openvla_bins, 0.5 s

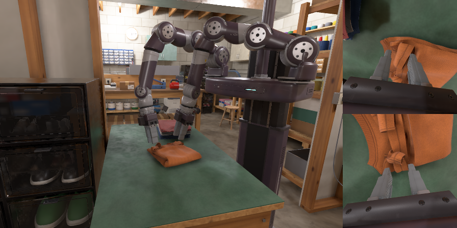R -84 120 842, 19 98 5, 49 -5 -87, 36. L 36 104 908, -26 93 25, 50 35 -79, 36. Base. Camera 1178, 2 -97 -23

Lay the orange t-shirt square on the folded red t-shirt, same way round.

130 127 125 128 128 129 97 129 128 126 128 128 128 98 128 128 128
